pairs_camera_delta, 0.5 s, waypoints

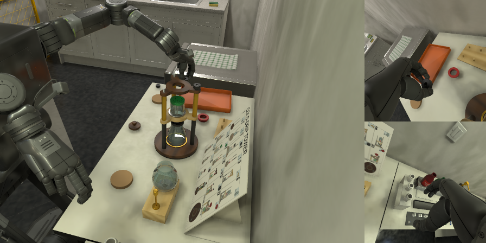R -238 136 564, -4 79 61, 83 36 -42, 69, tips 16 5 124, 21 90 125, 4 89 125, -10 40 66, -21 39 60. L 14 -190 1169, -4 79 61, -66 44 -62, 21, tips 15 -30 126, 22 -66 124, 4 -66 123, -10 -40 66, -22 -39 59. Base. Camera 803, 4 -79 -61

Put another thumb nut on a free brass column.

R: position x=+0 y=+0 z=+0 grip=-1 thumb thumb_x=+0 thumb_y=+0 thumb_z=+0 middle middle_x=+0 middle_y=-1 middle_z=+1 ring ring_x=+0 ring_y=+0 ring_z=+0 little little_x=+0 little_y=+0 little_z=+0 | L: position x=-26 y=-42 z=-94 rotation rx=-0.3 ry=+6.5 rz=+4.8 grip=-14 thumb thumb_x=+0 thumb_y=-8 thumb_z=-1 index index_x=+0 index_y=+3 index_z=-1 middle middle_x=+0 middle_y=+3 middle_z=-1 ring ring_x=+0 ring_y=+0 ring_z=+0 little little_x=+0 little_y=+0 little_z=+0 | base forward=+0 left=+0 turn_left=+0.0
